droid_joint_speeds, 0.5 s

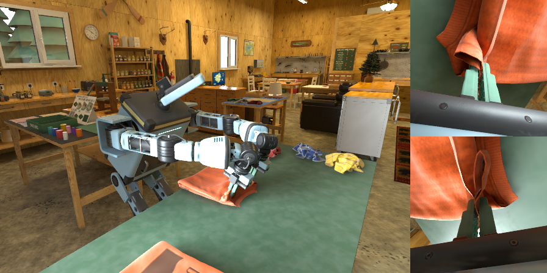R joints 123 2 -93 36 104 -105 -54, 609 -83 849, -35 0 -94, 94 0 -35, 5. L joints 124 2 -94 37 106 -105 -55, 610 87 851, -35 0 -94, -94 0 35, 5. Torso joints 318. Base. Camera 1082 -867 1374, -59 76 -29, 79 61 -2

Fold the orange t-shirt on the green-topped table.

[0.01, 0.05, -0.01, 0.13, -0.13, 0.22, 0.04, 0.72, 0.01, 0.07, 0.00, 0.14, -0.13, 0.23, 0.03, 0.75, 0.000, 0.000, 0.000, 0.000]
